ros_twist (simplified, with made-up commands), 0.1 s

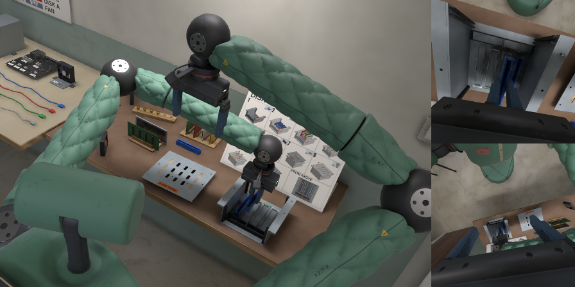R 425 0 484, 0 0 -100, 0 100 0, 110. L 702 -87 71, -1 0 -100, -5 100 0, 14. Base. Camera -243 -410 1034, 70 37 -61, 55 -82 13

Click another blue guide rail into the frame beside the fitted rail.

right_twist: {linear: {x: 0.000, y: 0.000, z: 0.000}, angular: {x: 0.00, y: 0.00, z: 0.00}}
right_gripper: {position: 0.110}
left_twist: {linear: {x: 0.001, y: -0.002, z: -0.102}, angular: {x: 0.00, y: 0.00, z: 0.00}}
left_gripper: {position: 0.000}
cmd_vel: {linear: {x: 0.000, y: 0.000}, angular: {z: 0.00}}
